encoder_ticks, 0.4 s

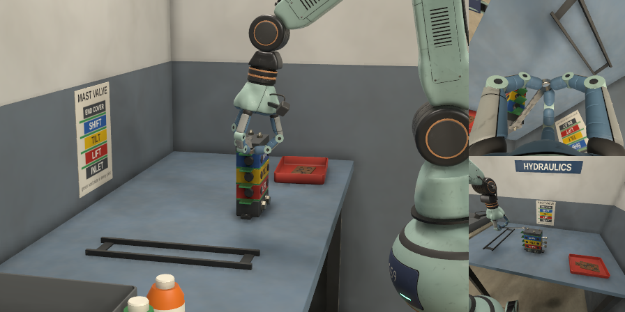R joints 20 -7 125 8 43 -17, 339 -111 187, 16 -2 -99, 98 -12 17, 13, tips 0 -16 131, 13 7 131, -9 9 131. Torso joints 199. Base. Camera 605 1311 505, -16 -96 -22, -99 16 0
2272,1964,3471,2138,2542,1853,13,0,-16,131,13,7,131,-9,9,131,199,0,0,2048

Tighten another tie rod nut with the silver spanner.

2270,1972,3484,2140,2518,1850,0,-1,-9,127,4,-1,125,2,2,119,199,0,0,2048
